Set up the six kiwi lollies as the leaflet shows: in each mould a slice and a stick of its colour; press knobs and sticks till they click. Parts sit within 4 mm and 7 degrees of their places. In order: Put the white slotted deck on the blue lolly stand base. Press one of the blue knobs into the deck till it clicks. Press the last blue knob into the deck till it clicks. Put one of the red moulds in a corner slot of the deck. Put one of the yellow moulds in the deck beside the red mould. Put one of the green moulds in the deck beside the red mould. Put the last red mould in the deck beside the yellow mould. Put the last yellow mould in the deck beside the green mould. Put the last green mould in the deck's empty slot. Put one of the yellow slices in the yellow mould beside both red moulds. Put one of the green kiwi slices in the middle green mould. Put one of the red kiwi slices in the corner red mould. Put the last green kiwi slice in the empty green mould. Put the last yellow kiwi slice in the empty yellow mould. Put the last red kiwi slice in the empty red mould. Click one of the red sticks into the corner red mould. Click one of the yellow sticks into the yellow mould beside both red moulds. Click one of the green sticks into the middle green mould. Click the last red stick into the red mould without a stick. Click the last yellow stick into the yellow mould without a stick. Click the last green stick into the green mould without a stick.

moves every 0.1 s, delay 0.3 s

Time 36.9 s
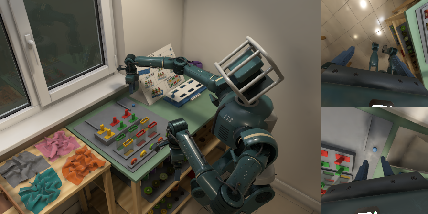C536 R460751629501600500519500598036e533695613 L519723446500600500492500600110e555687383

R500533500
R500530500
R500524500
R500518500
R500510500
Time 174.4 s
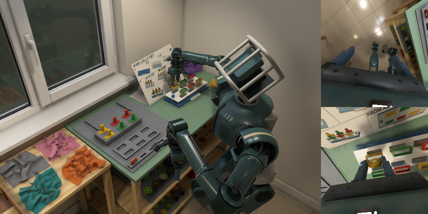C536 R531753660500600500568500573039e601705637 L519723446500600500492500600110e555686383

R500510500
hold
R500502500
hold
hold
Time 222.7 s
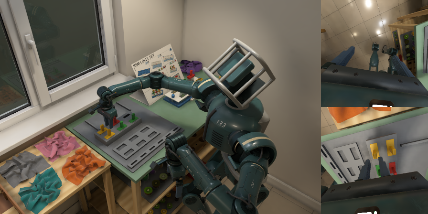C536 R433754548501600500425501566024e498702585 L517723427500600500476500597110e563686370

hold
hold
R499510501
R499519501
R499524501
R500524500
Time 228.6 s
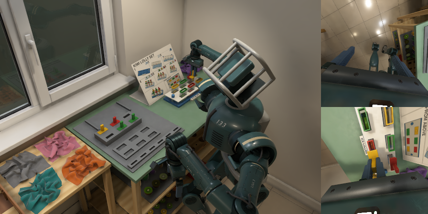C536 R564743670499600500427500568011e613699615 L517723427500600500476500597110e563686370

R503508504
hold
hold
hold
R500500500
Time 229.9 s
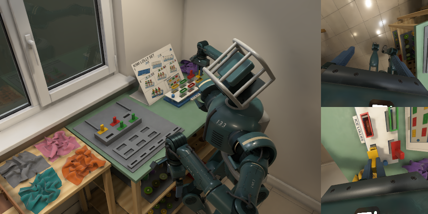C536 R574749679500600500427500568011e612700615 L517723427500600500476500597110e563686370

R500515500e500510499
R500515500
hold
R501507500
R500507501
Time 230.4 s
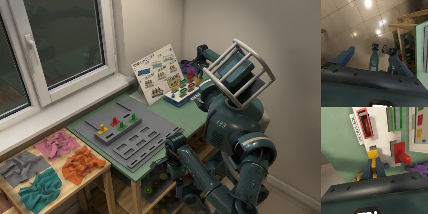C536 R574756679500600501427499569011e612704615 L517722427500600500476500597110e563686370

hold
hold
R500504501
R500502501500500500513
R500501500
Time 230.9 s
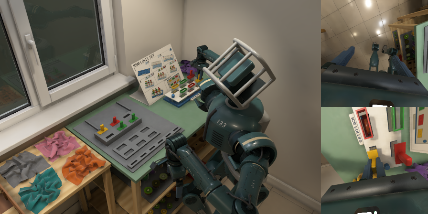C536 R574756679500600500427499569011e612704615 L517723426500600500476500597110e563686370

R500500500
hold
hold
hold
R500486500e499497502
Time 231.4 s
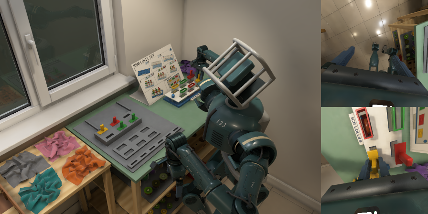C536 R574757679500600500427499569024e612704615 L517723427500600500476500597110e563686370

R500471500
R499463499
R497463497
R488474489
R478486481499499500500e500497500
R468497473e500503500
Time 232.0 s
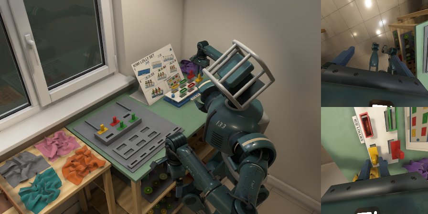C536 R574746679500600501427499569024e612700615 L517723427500600500476500597110e563687370

R462503468e498505502
R460505465e498506502
R459505464e494504504
R459506464e491503506
R459506464e488504508
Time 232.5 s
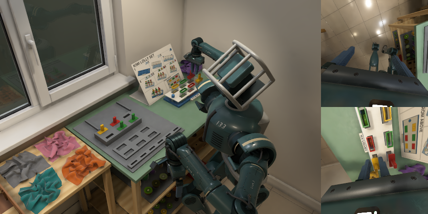C536 R561740668500600500427500568024e612698615 L517723427500600500476500597110e563687370

R459505465499499500500e483502510
R459505465e481501511
R459505465e477501512
R459505465e475500512
R460506465e471499512
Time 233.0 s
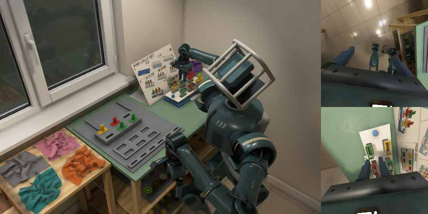C536 R539742649500600500426500568024e606700619 L517723427500600500476500597110e563687370

R460505464500499500500e467500512
R459505464e464499511
R459505465e460500510
R459505465e458501508
R459505465
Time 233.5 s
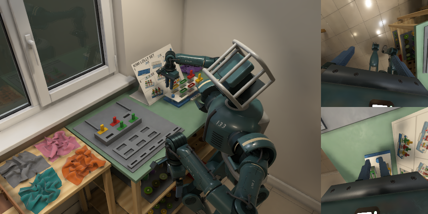C536 R518745630500600500426500567024e591700625 L517723427500600500476500597110e563687370

R460505465
R460505465500499500500
R459505465
R459505464
R460505464
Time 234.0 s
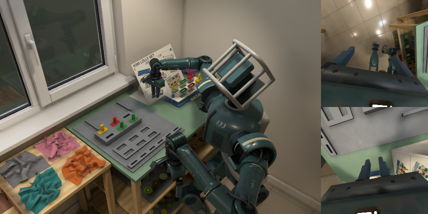C536 R496748611500600500425500567024e568699629 L517723427500600500476500597110e563687370

R460505465
R462506468
R468507472499499501500
R479510481
R489512491
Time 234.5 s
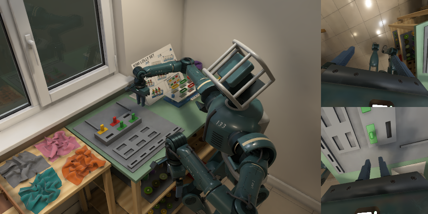C536 R474750592500600501425500566024e541701624 L517723427500600500476500597110e563687370

R496508497
hold
hold
hold
hold
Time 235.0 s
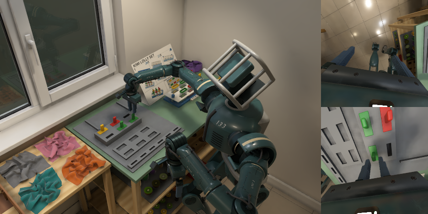C536 R464755584500600500424500566024e530702619 L517723427500600500476500597110e563687370

R501510499
R502520498e499501500
R501526499e499500500
R500525499500500500500
R500521500
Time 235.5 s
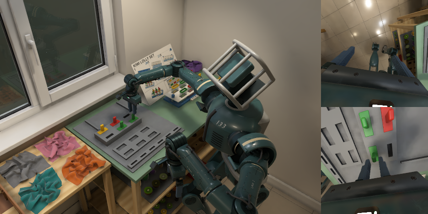C536 R464758583500600500424500565024e530703619 L517723427500600500476500597110e563687370

R500516500
R500509500
hold
hold
R500499500500500500476
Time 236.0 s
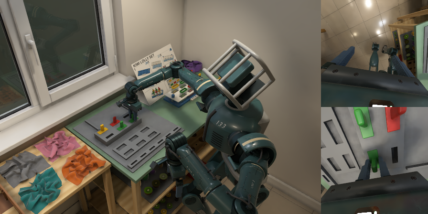C536 R464769583500600500424500565024e529704618 L517723427500600500476500597110e563687370

hold
hold
hold
hold
hold
hold
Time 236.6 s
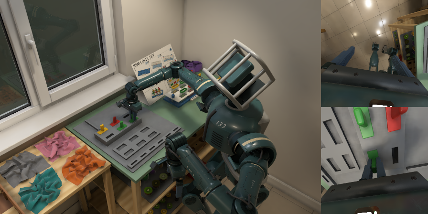C536 R464769583500600500424500565011e529704618 L517723427500600500476500597110e563687370

hold
R500488500
R500475500
R501467500
R503467502
R510473512
R518481522
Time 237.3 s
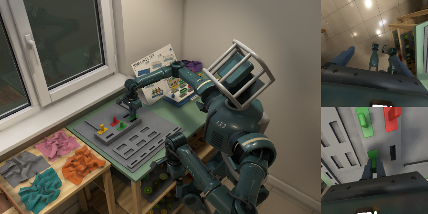C536 R464762583500600500424500565011e530703619 L517723427500600500476500597110e563687370

R527488531
R533493538
R536495541500501500500
R536496541
R535496540
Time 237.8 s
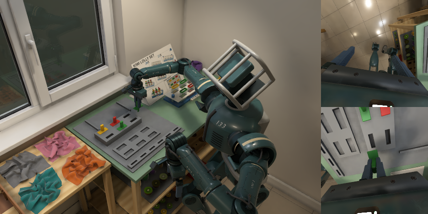C536 R473751594500600500424500565011e539701623 L517723427500600500476500597110e563687370

R535495540e542499505
R536495540e541502502
R536495541
R536496541501501500500
R535495541
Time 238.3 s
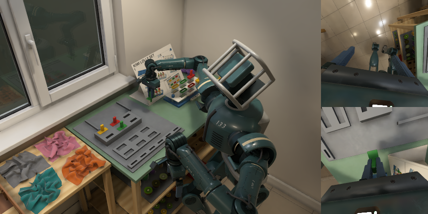C536 R492748615499600500425500566011e564699629 L517723427500600500476500597110e563687370

R535495540e531501495
R535495540e528502494
R536496541500501499500e524502494
R536496541
R535496540
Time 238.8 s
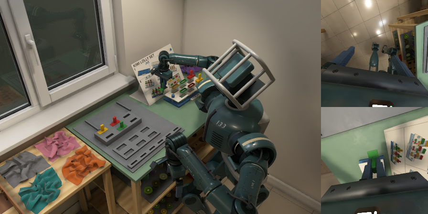C536 R512746637499600500425500567011e584699627 L517723427500600500476500597110e563687370

R535496540
R536496540501501500500
R536497540e510499496
R533498538e505501498
R529500533e501501500
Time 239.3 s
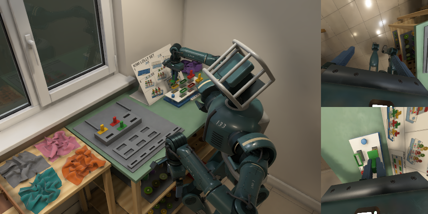C536 R531744659500600499426500567011e595699624 L517723427500600500476500597110e563687370

R519505522
R510510511
R503508504
hold
hold
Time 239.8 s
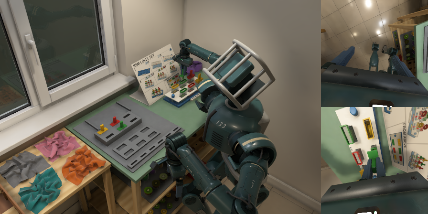C536 R545745675500600500427500568011e598699623 L517723427499600500476500597110e563687370

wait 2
R499506500
R499511500500501500500
R500514500
R500515500
R500515500
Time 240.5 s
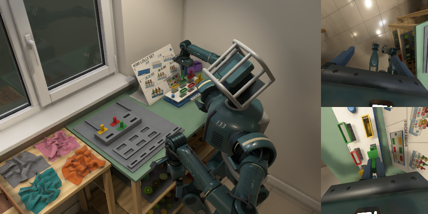C536 R546747675500600500427500568011e598699623 L517723427500600500476500597110e563687370

R500516500
R500515501
R500515501
hold
R501506500
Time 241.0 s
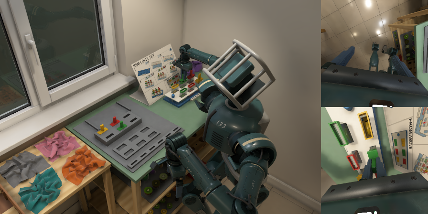C536 R545754675500600500427500569011e598701623 L517723426499600500476500597110e563687370

hold
hold
R500504501
R500501501500500500513e500504500
hold
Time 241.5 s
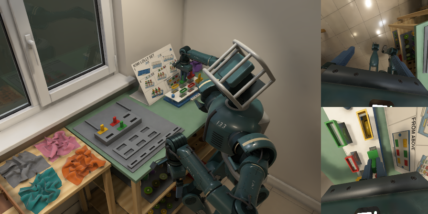C536 R545756675500600500427499568011e598702623 L517723426499600500476500597110e563687370

R500501500500500500500
hold
R500499500
hold
hold
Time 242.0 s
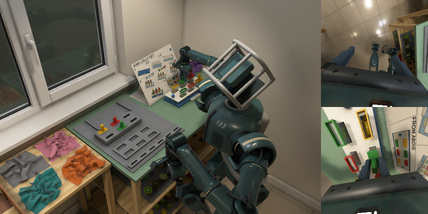C536 R545757675500600500427500569024e598703623 L517723427500600500476500597110e563687370

hold
R500486500
R500471500
R499463498
R497463496
R488474489e494494503
R477487480e493500503
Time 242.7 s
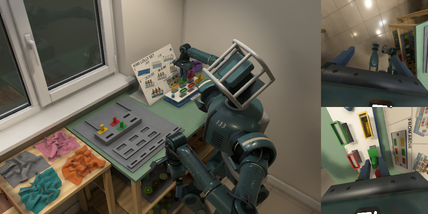C536 R545750675500600500427500568024e598700623 L517723427500600500476500597110e563687370

R468498471e493503503
R463503465500499500500
R460505463
R460506463
R460506463499500500500e478503507
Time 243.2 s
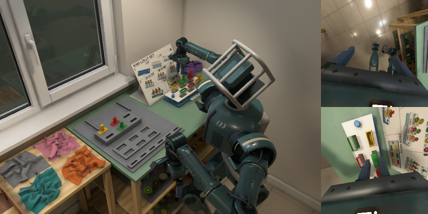C536 R537739667500600500427500568024e596697623 L517723427500600500476500597110e563687370

R460505463e475505507
R460505463
R461505463500499500500
R461505463
R460506463
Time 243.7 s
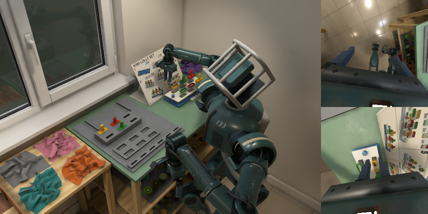C536 R515742648500600500427500568024e586698627 L517723427500600500476500597110e563687370

R460506463
R460505463
R460505463499499500500
R460505463
R461505463
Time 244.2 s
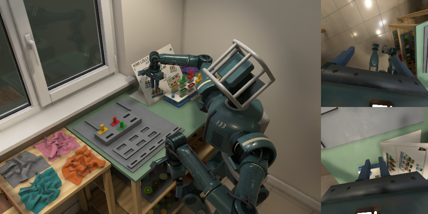C536 R494745628500600501426500567024e568698629 L517723427500600500476500597110e563687370

R461505463
R460505463
R460505463
R461506463500499501500e457502480 Le500500500
R461506463
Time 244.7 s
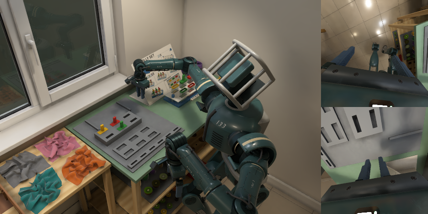C536 R473747608501600500425501567024e545700625 L517723427500600500476500597110e563687370

R460504463
R461505464
R463506466
R468507470500499500500
R479510480
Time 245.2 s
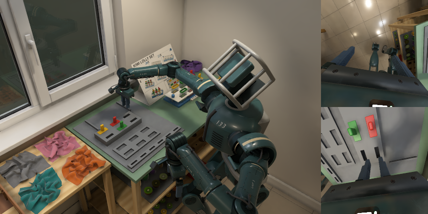C536 R451750588500600500425500566024e521702613 L517723427499600500476500597110e563687370

R489512490
R496509497
hold
hold
hold
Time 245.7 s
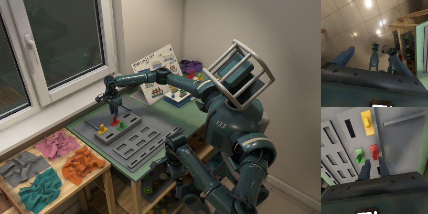C536 R437755575501600500424501565024e507704600 L517723427500600500476500597110e563687370

hold
R500509501
R500519502
R500525502
R500524501
R500520499
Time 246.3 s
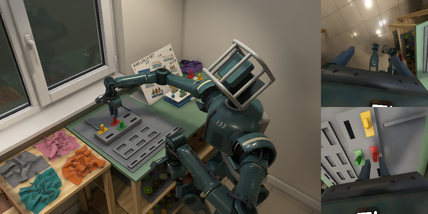C536 R437757575500600500424500565024e507705599 L517723427500600500476500597110e563687370

R500515499
R500508500
R500503501
hold
R500500500500500500476
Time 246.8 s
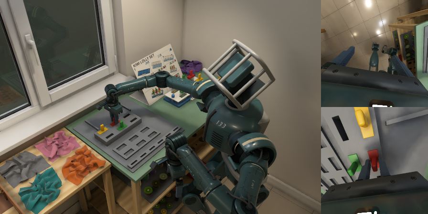C536 R437768575500600500424500565024e508709599 L517723427500600500476500597110e563687370

hold
hold
hold
hold
hold
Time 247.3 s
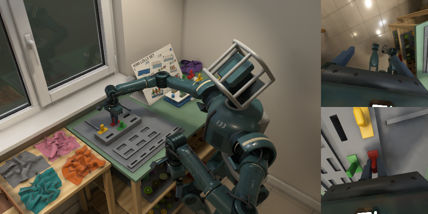C536 R437769575500600500424500565012e508709599 L517723427500600500476500597110e563687370

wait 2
R500487500
R500473500
R501466501
R504467502
R513473509
R525482518
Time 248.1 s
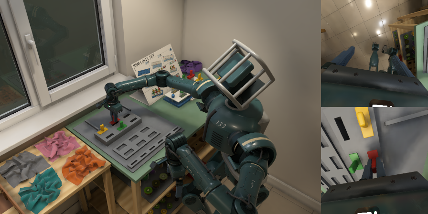C536 R437763575500600500424500565011e508707599 L517723427500600500476500597110e563687370

R535490527
R542495531
R545497532500501500500
R545497532
R545497532
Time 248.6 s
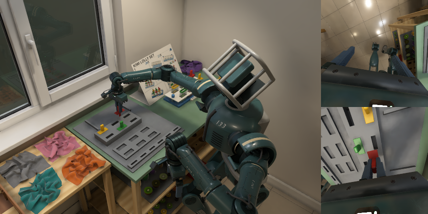C536 R447751582500600500424500565011e516703609 L517723427500600500476500597110e563687370

R545496532
R544496533
R544497533
R545497533500501499500e549496510
R545496532e550500507
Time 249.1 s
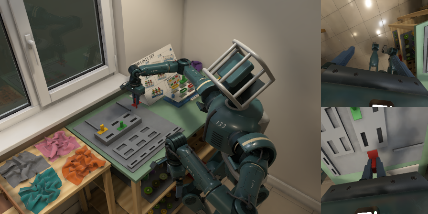C536 R471749600499600500425499566011e541701624 L517723427500600500476500597110e563687370

R544496532
R544497532
R545497533
R545496533
R545496532500501500500e542501491
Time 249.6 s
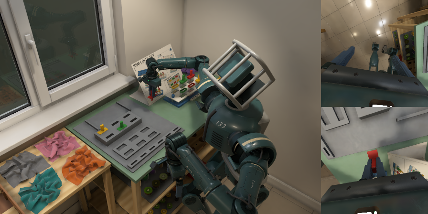C536 R495747617499600500425500567011e568698629 L517722427500600500476500597110e563687370

R544496532e539503489
R544497532e538501487
R545496533e534498486
R544496533e530498486
R544497532e527500486
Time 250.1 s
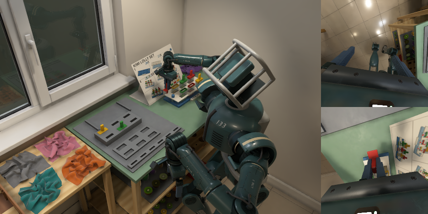C536 R519746634499600500426500567011e593698625 L517723427500600500476500597110e563687370

R545496532e523502487
R544496532501501500500
R541498530
R537500527
R525505518
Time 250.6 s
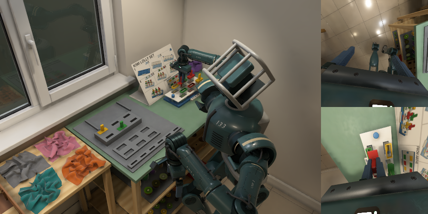C536 R543744651500600500426500567011e608698617 L517723427500600500476500597110e563687370

R513510509
R504508504
hold
hold
hold
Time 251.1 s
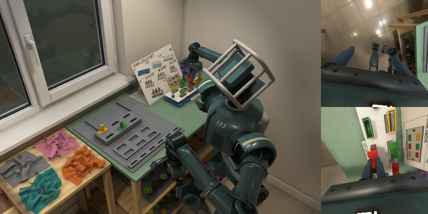C536 R559745663499600500426500568011e614697613 L517723427500600500476500597110e563687370

hold
R499506499
R499511499e501509500
R500514499
R500516500
R500516500
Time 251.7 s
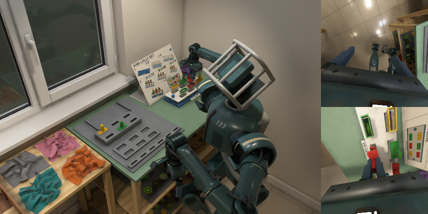C536 R559747663500600500426500568011e614698613 L517723427500600500476500597110e563687370

R500516500
R500515500
R500515501
R500511501
hold
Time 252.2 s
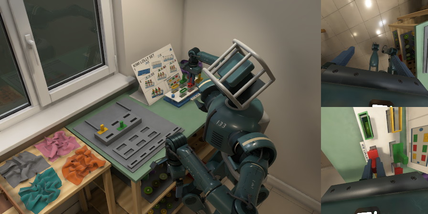C536 R559754663500600500426499568011e614701613 L517723426500600500476500597110e563686370

hold
R500504500
R500502500500501499513
hold
R500501501500500500500
hold
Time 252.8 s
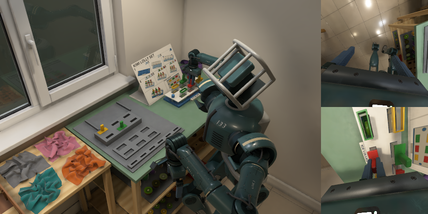C536 R559756663500600500426499568011e614702613 L517723426500600500476500597110e563687370

hold
hold
R500485500
R500470499e500491500 Le500501500
R499462499e498488501
